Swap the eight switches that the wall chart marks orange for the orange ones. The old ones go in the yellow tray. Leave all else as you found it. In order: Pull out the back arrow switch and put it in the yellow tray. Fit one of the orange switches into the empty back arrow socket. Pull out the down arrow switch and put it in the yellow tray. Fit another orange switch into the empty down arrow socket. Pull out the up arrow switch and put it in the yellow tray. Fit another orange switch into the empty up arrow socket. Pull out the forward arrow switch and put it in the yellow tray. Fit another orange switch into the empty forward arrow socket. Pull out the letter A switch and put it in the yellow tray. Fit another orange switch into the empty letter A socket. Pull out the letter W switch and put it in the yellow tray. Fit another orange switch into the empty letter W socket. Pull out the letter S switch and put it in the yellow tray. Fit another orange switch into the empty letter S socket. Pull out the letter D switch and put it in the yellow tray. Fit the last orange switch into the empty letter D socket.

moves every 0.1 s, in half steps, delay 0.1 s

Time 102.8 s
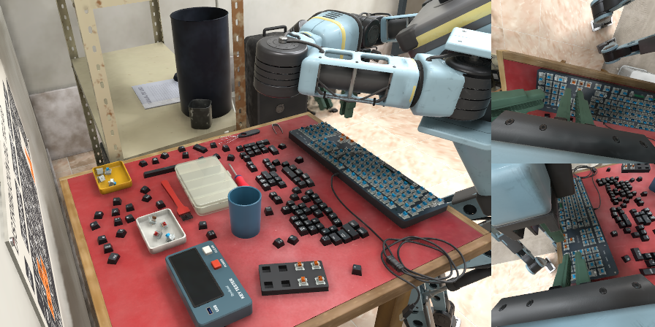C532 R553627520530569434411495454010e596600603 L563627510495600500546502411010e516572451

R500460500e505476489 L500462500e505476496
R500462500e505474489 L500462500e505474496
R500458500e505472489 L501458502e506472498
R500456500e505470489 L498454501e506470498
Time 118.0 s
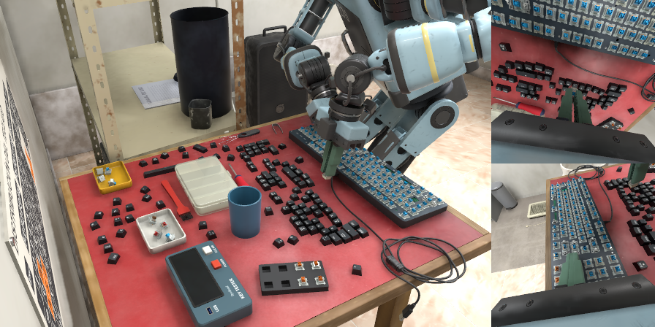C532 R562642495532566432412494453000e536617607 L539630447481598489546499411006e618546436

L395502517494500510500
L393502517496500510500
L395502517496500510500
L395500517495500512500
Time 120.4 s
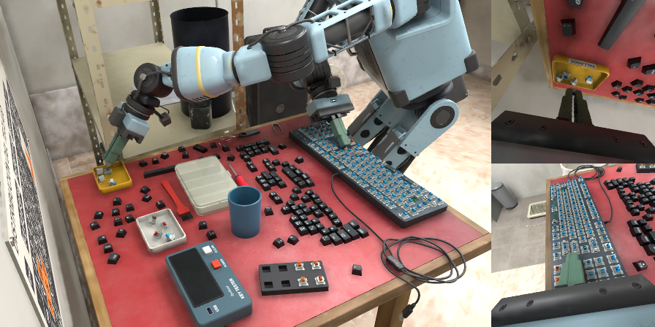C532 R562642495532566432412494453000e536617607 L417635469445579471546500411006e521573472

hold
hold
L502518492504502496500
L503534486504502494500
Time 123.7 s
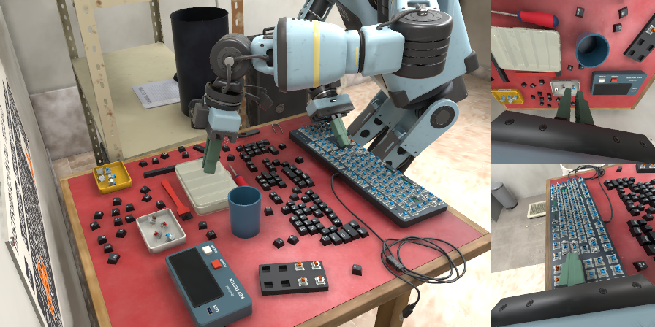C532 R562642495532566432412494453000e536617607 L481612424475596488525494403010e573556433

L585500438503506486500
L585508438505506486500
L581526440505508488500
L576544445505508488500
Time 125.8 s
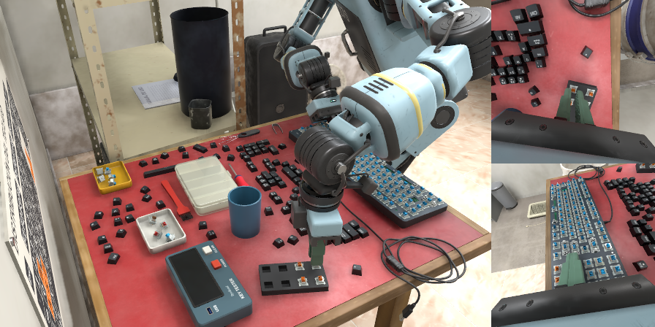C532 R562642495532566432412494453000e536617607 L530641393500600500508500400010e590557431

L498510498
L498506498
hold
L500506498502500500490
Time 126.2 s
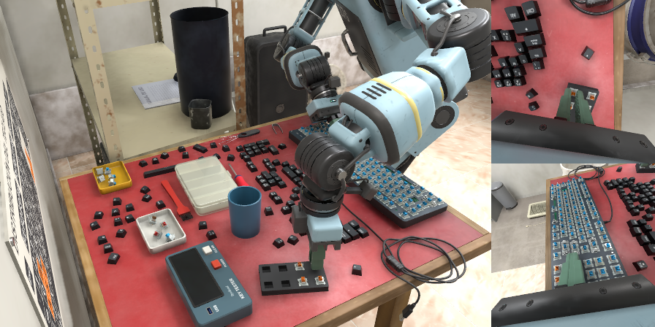C532 R562642495532566432412494453000e536617607 L530643393500600500508500400010e589558431

hold
hold
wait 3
L498500498
L498490498
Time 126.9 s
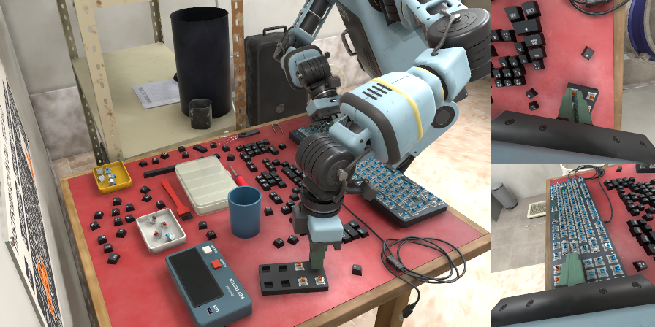C532 R562642495532566432412494453000e536617607 L530643393500600501508501400006e589558431

L498478498
L502470500
L514468509500496500500
L531468523500492502500
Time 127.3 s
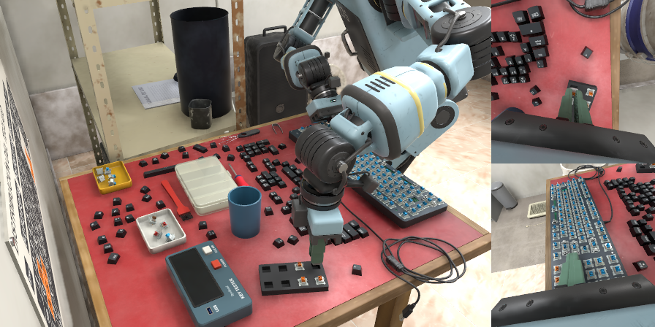C532 R562642495532566432412494453000e536617607 L530638393500600501508501400006e591556431

L552472538500488504500
L568480551502484506500
L575488557502484506500e591464520
L575494559502484506500
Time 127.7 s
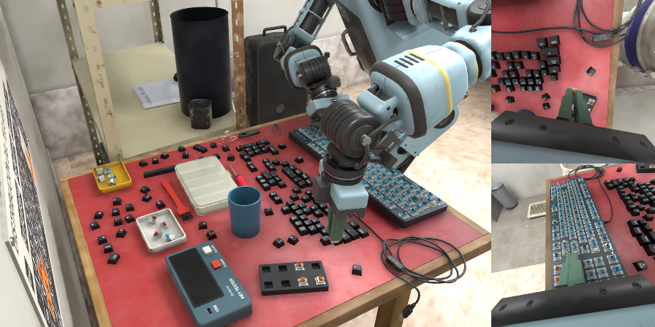C532 R562642495532566432412494453000e536617607 L539632399498600500515500401006e607549432

L577498559502484506500
L577500559504486504500
L577502559504486504500e576466541
L577504557502486506500e576470547
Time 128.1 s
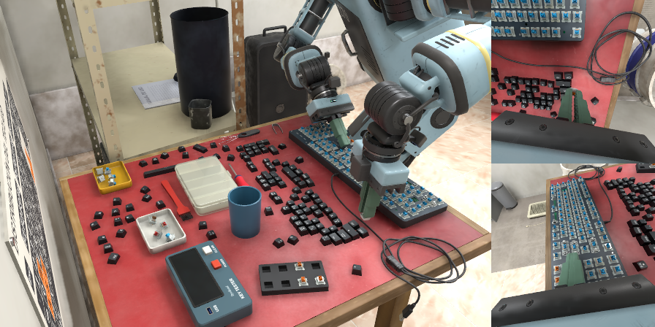C532 R562642495532566432412494453000e536617607 L558630414493600500528502404006e625541439

L577504557502486506500e570470551
L575504559504484506500e564470553
L573504559504484506500e563472557
L570506555502486504500e559476560
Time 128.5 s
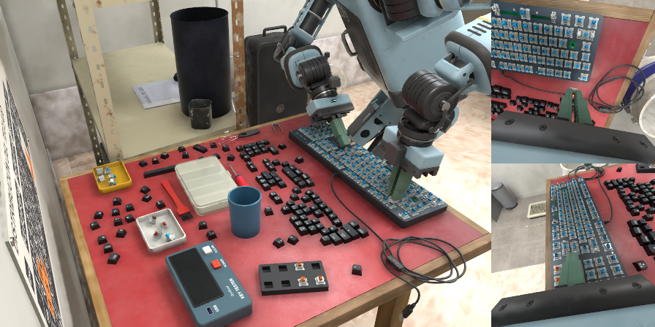C532 R562642495532566432412494453000e536617607 L575631427488599500539505408006e641534450

L558516546502490502500
L541524530
L523530513
L506530502
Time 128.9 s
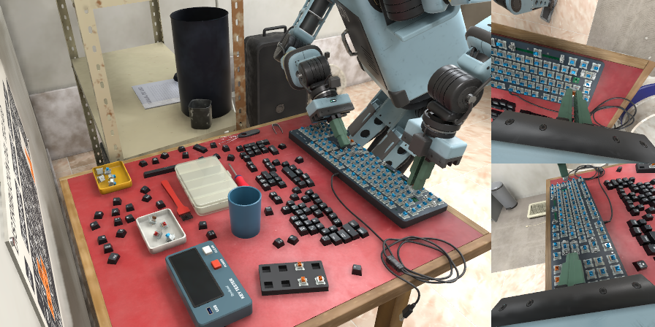C532 R562642495532566432412494453000e536617607 L588634437486599500545506411006e650530460

L498522498
L498512498
hold
hold
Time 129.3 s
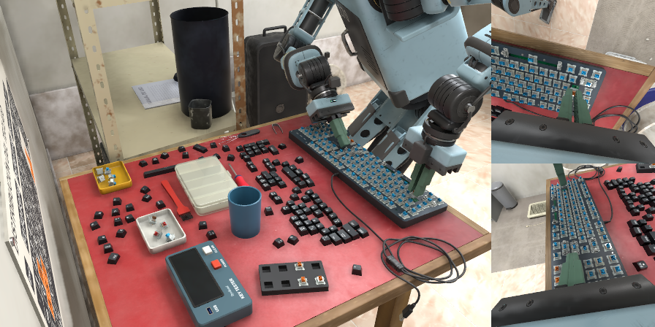C532 R562642495532566432412494453000e536617607 L588638438486599500545506411006e649532458

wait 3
L498506496500498502500
L498510496
L500510496500500502500
L500508496
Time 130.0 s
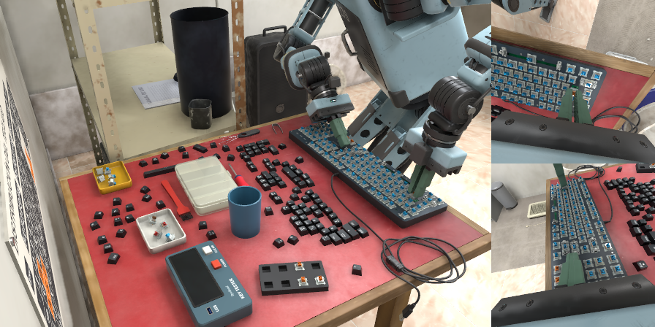C532 R562642495532566432412494453000e536617607 L588639438485599500546507411006e649532458

L502506498
L504504498e504506504
hold
L502504496500500496500
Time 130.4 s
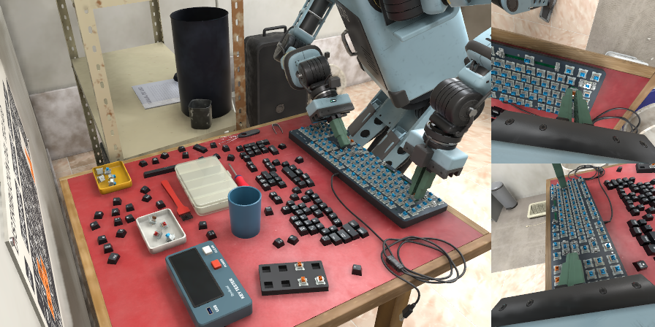C532 R562642495532566432412494453000e536617607 L589640438485599500546507411006e649533458

L502504496500498490500
L500504498497498486500
L498506498495500486500
L496506496497500488500
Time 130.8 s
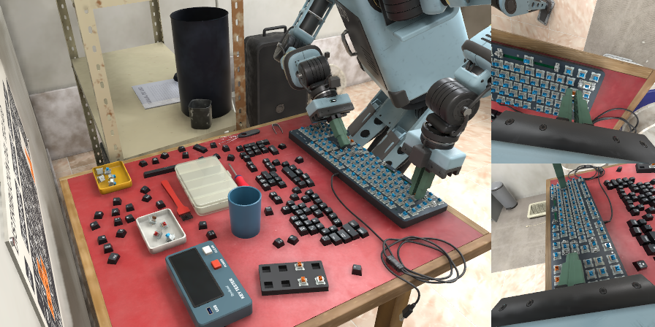C532 R562642495532566432412494453000e536618607 L589640438491600499547503412006e647533456

hold
L498502496498500498500
L498502496498500500500
hold
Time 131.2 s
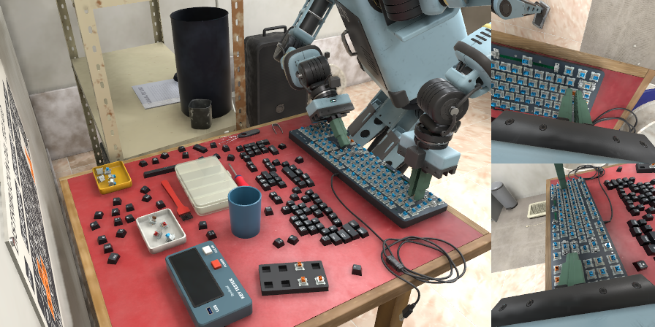C532 R562642495532566432412494453000e536617607 L589641438496600497547499412006e645533454

hold
L498506496
L498510496502500500500
L498512496
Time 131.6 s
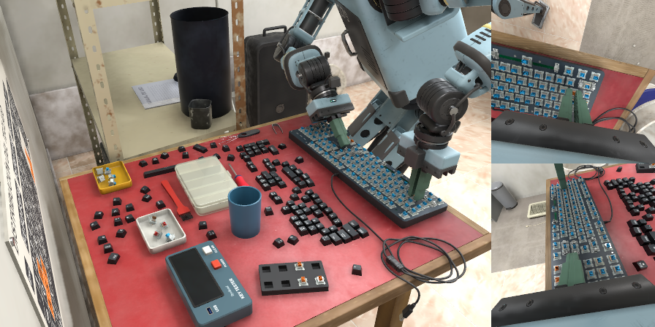C532 R562642495532566432412494453000e536617607 L589641438497600497547499412006e644533454

L498514496
L498516496
L498514496
L500508496
R496548506 L500500496
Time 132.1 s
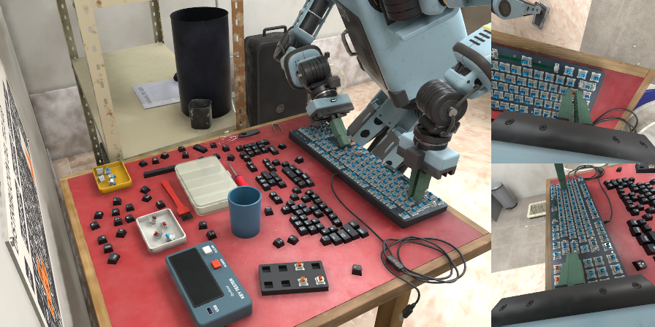C532 R562642495532566432412494453000e536617607 L589641438497600498547499412006e644533453

L500498498
hold
hold
L500502498
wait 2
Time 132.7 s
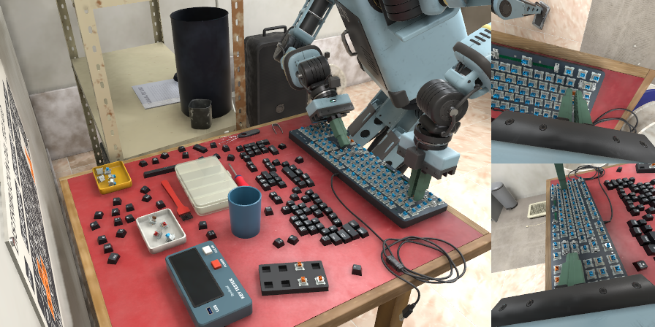C532 R562642495532566432412494453000e536618607 L589641438497600498547500411006e644533453

hold
L500502498500500500510
L500502498500500500504
L498498498
L498490500
L496486500
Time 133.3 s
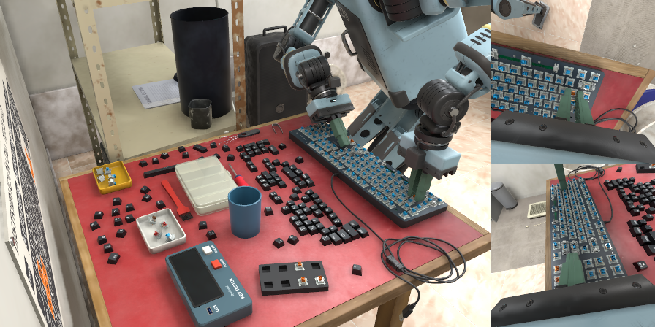C532 R562642495532566432412494453000e536618607 L589641438496600498547499412010e644533454

L484490501498500500500
L474496501
L472502501
L476506501
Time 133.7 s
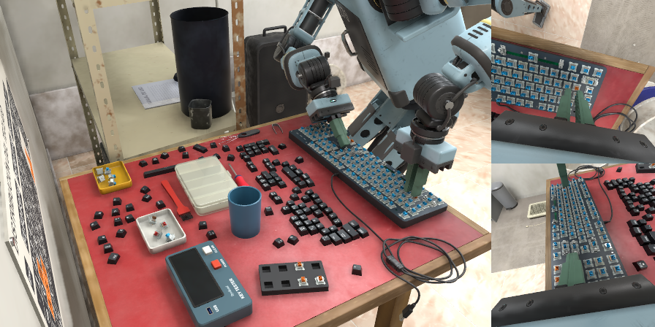C532 R562642495532566432412494453000e536618607 L586638438496600497547499412010e643532453

hold
L496502498
hold
hold
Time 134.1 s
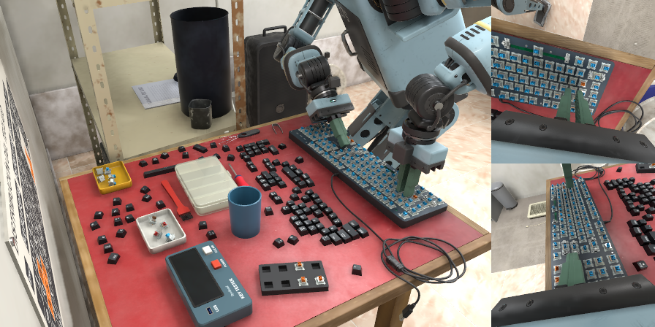C532 R562642495532566432412494453000e536618607 L583639439496600497547499412010e641533451

hold
L500506498502502498500
L500510498
L500512498
L498512498
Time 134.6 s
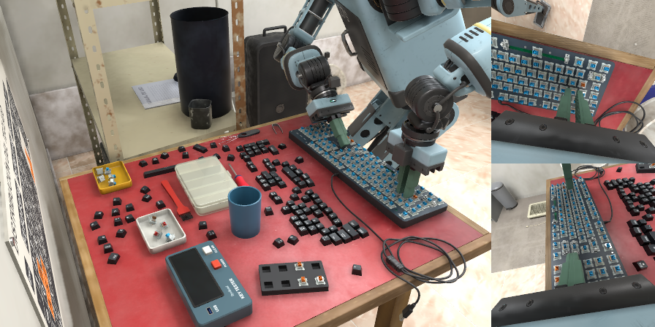C532 R562642495532566432412494453000e536618607 L583640439497600497546499411010e641533451

L498508498
L498506498e502508500
hold
hold
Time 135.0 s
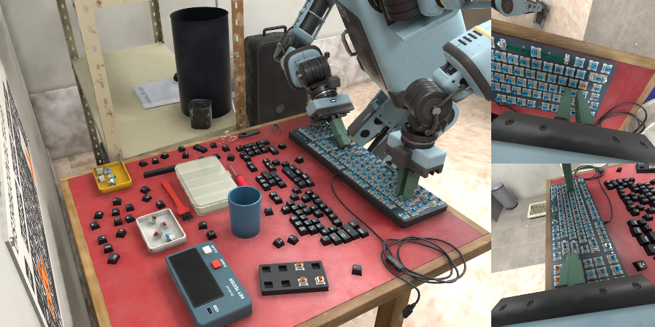C532 R562642495532566432412494453000e536618607 L583641439497600497546499411010e640534450

hold
L500504498500500500490
hold
hold
hold
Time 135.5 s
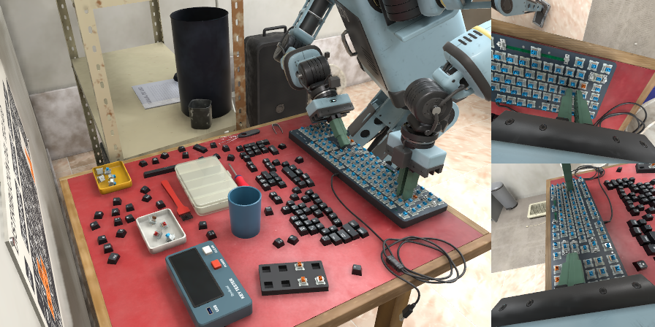C532 R562642495532566432412494453000e536618607 L583641439497600497546498411006e641535450

L500502498
L500500498
L500496498
L500492498
L500486498
L500484498
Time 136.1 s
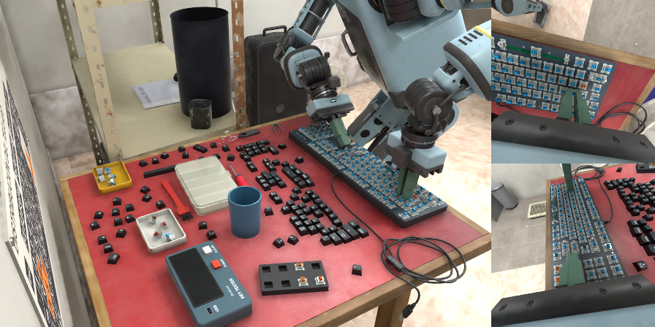C532 R562642495532566432412494453000e536618607 L583641439497600497546499411006e641534450

L500490498
hold
hold
L498502498
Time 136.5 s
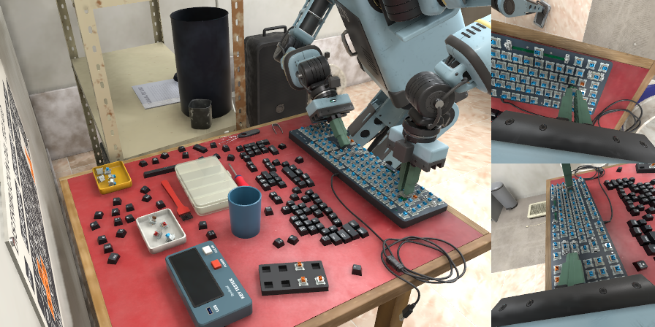C532 R562642495532566432412494453000e536618607 L583638439497600497546499411006e642533452

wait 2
L498490498
L496476498
L478470501500500502500e506496506
L454470506498500504500e496508494
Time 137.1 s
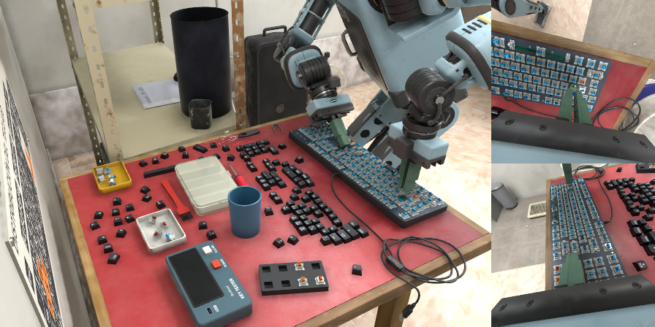C532 R562642495532566432412494453000e536618607 L583635439497600497546499411006e642531453

L424482511496500506500e475520473
L403494514496500508500e452532454
L393500515496500510500e440540449
L391502517496502510500e430542449
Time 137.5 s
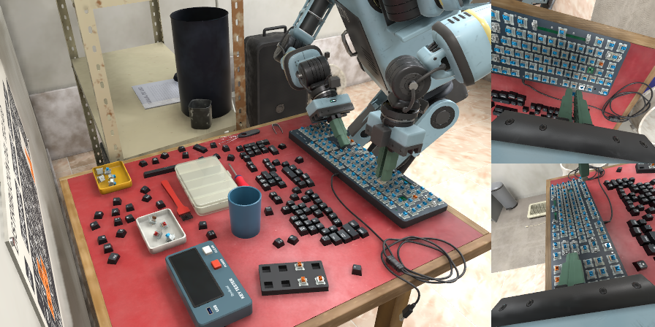C532 R562642495532566432412494453000e536618607 L568630442493600495546499411006e637535447

L391502519494502510500e424544453
L391502517494500510500
L391502515494500510500
L391502517494500510500
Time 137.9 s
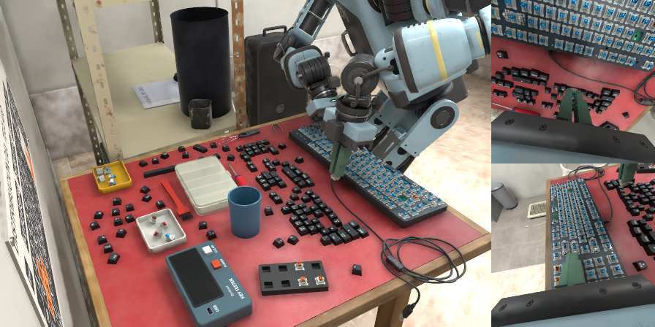C532 R562642495532566432412494453000e536618607 L544631446485598491546499411006e621545437

L391502517494500510500
L391502517497500512500
L391502517496500510500
L391502517494500510500
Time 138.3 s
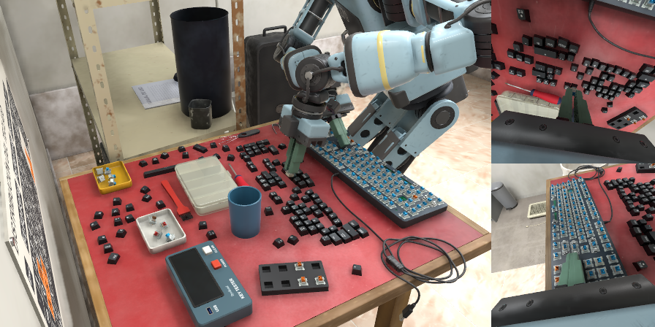C532 R562642495532566432412494453000e536618607 L520631450477597488546500411006e600553431

L391500517494502510500
L391500517494502510500e410526508
L391502517495500512500e411520514
L389502517495500512500
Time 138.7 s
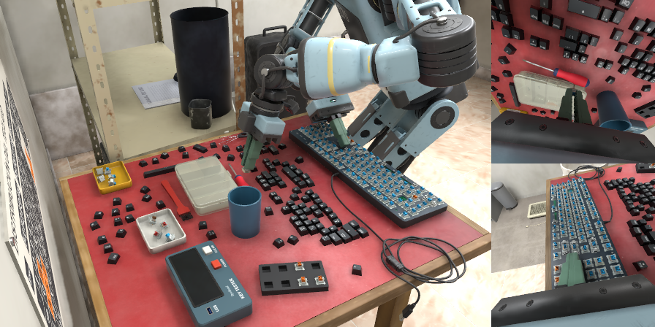C532 R562642495532566432412494453000e536618607 L496630454470594484546500411006e580560432

L391502517494500510500
L391502517494500510500
L391502517494500510500
L391502517496500510500e418514542
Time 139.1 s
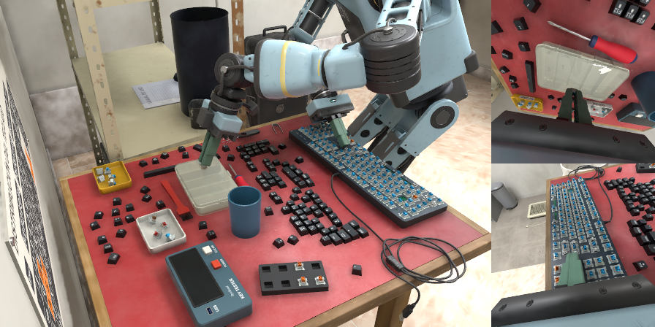C532 R562642495532566432412494453000e536618607 L472630459463591480546499411006e560565437

L391504517495502512500e420510546
L391506515495502512500
L391510515494500510500
L391510515494500510500
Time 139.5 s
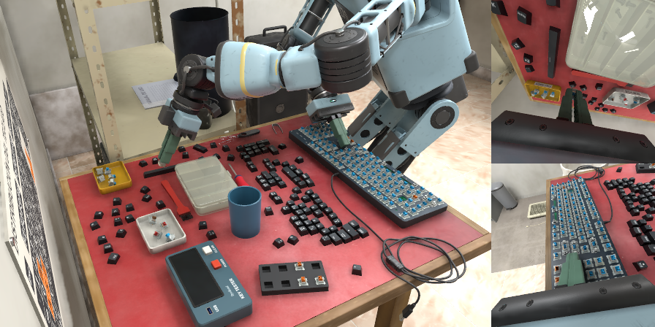C532 R562642495532566432412494453000e536618607 L448631463456587477545500411006e542568448

L393516517495500512500
L401518514497500512500e433514581
L422516511496502508500
L448510504496502506500
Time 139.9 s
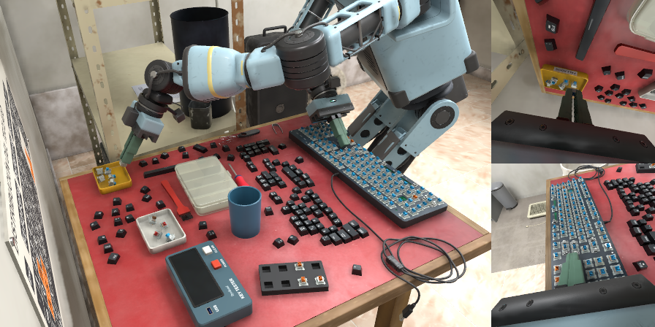C532 R562642495532566432412494453000e536618607 L425634467450583475546500411006e526572465

L474508499
hold
hold
hold
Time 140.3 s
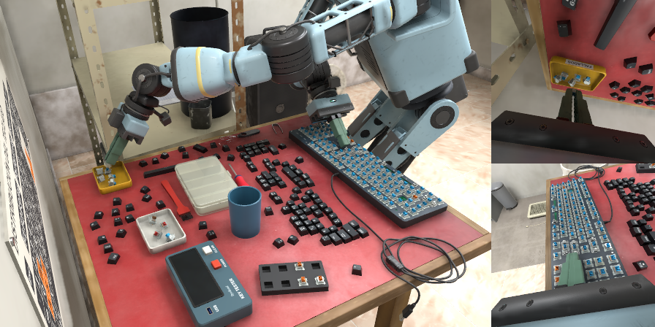C532 R562642495532566432412494453000e536618607 L418635468448581474545500411006e521573472

hold
L500504498
hold
L498504504
L497508518502500498500
L497516532502500496500
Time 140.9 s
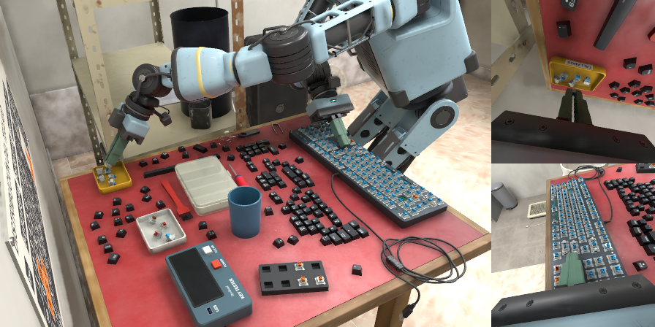C532 R562642495532566432412494453000e536618607 L418635469448581474545500411006e521574472

L498526538502500494500
L497534530
L499536512
L500528500502500500510
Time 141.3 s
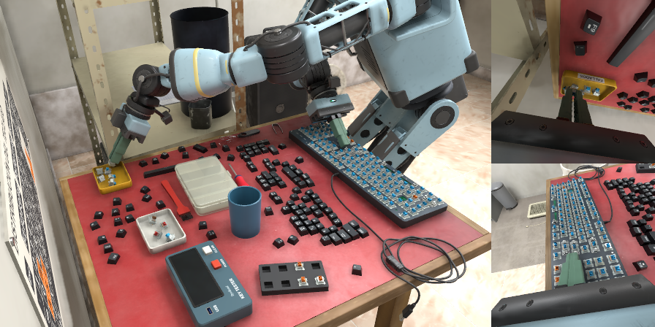C532 R562642495532566432412494453000e536618607 L418640476450583475545500411006e519576478

L500514498502500500504
hold
hold
L498502498
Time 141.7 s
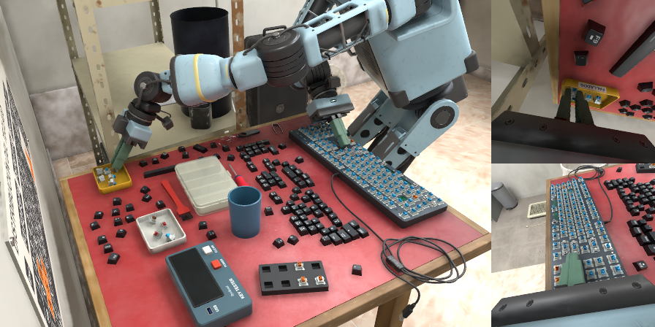C532 R562642495532566432412494453000e536618607 L418643476450583475545500411010e519578479

hold
hold
hold
hold
L500488498
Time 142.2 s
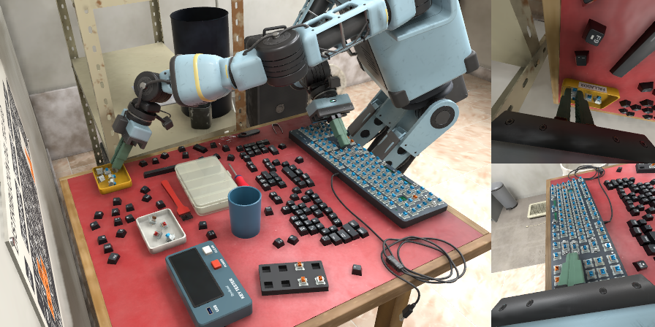C532 R562642495532566432412494453000e536618607 L418643476450583475545500411010e519578479

L502474496
L509462488500500498500
L523454477502502494500e516468455
L538442464502504490500e525460439
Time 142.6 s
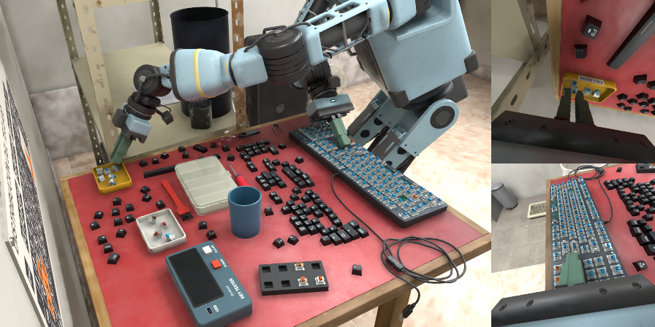C532 R562642495532566432412494453000e536618607 L419638476451583475545500411010e520575476

L554436454501506488500e541460426
L562438447501506488500e547462426
L564438443503506488500
L568448441503508486500
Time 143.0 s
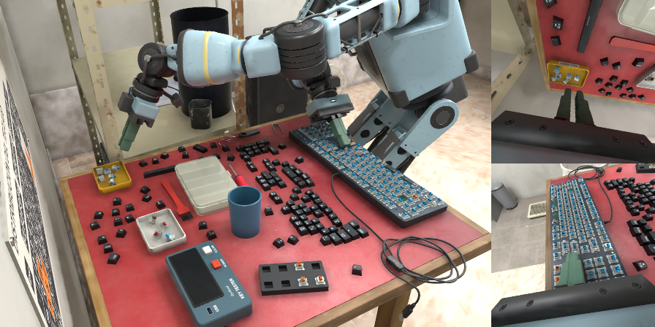C532 R562642495532566432412494453000e536618607 L429624467456587477541497409010e528566461

L573458437503508486500
L577470435503506486500
L579478431503506488500
L579484431503506488500
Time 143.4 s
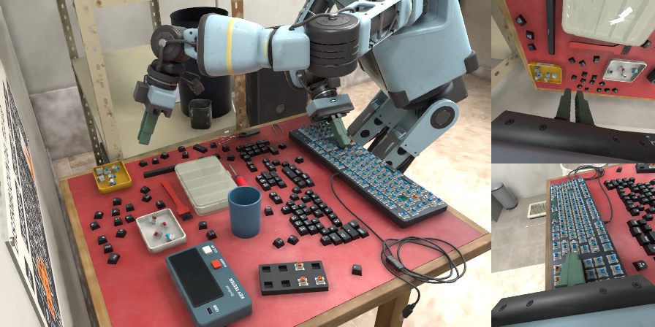C532 R562642495532566432412494453000e536618607 L445614454463591481536496407010e541561448

L579488431503506488500
L579492431503508488500
L581492430503508488500
L581498430503506486500e563484475
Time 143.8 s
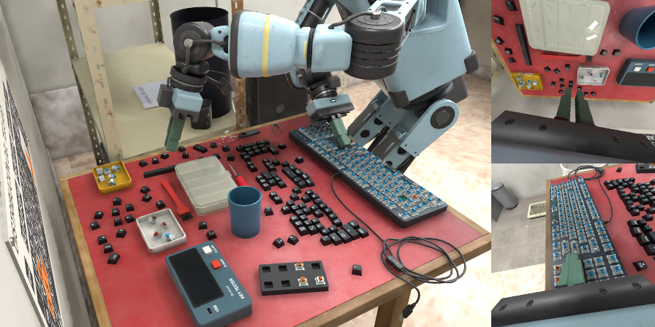C532 R562642495532566432412494453000e536618607 L463610439470594485531495405010e556559438

L579502429503506486500
L579508429503508488500
L581514430503508488500
L581516430503506488500
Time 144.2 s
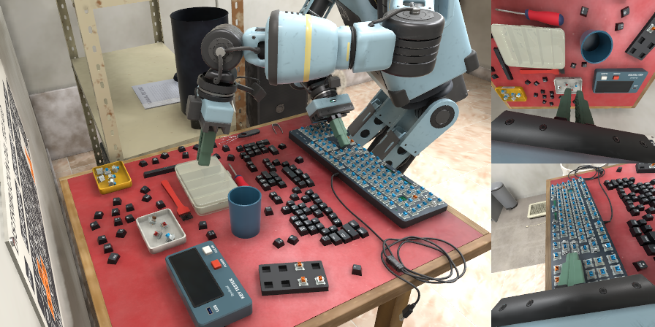C532 R562642495532566432412494453000e536617607 L481609424478597489525495403010e570556433

L579516431504506490500
L579520431504506490500
L579524431505508488500
L577532431505508488500
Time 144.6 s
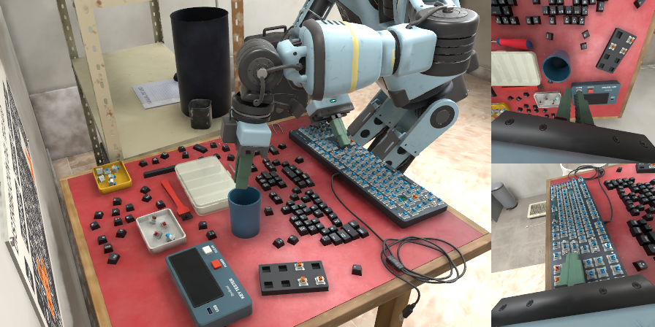C532 R562642495532566432412494453000e536617607 L499613410485599493519496402010e582555431

L573540435503506488500
L571552437503506488500
L566560441504508490500
L562564443504508490500
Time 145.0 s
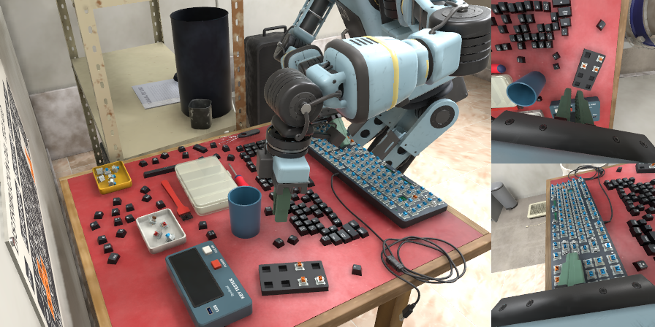C532 R562642495532566432412494453000e536617607 L516621396494600497513498401010e588555431

L558562449504506490500
L544550462
L529532473
L513516485
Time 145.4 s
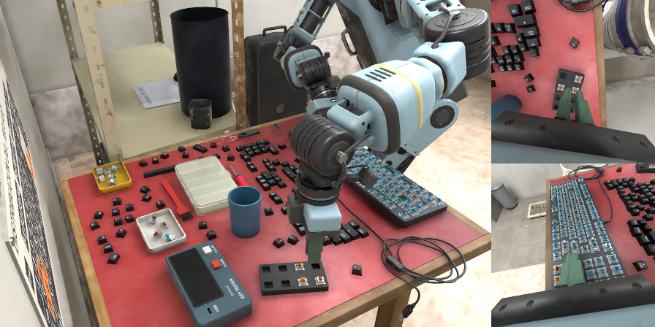C532 R562642495532566432412494453000e536617607 L528633386500600499509499400010e587557431

L502506494
hold
hold
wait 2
L502516500502502500500
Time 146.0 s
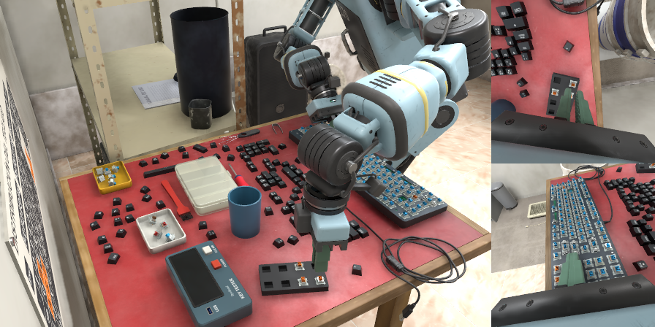C532 R562642495532566432412494453000e536617607 L530635384500600499509499400010e587557431

L504528500
L504534500502502498500
L502534500
L502528498502500500500
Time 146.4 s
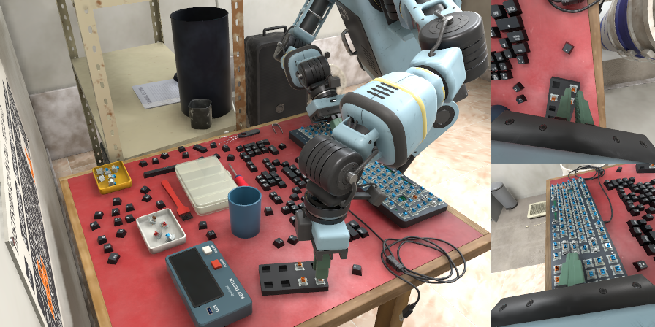C532 R562642495532566432412494453000e536617607 L531640384500600500508500400010e586559431

L500518496
L500510498
L500508500
hold
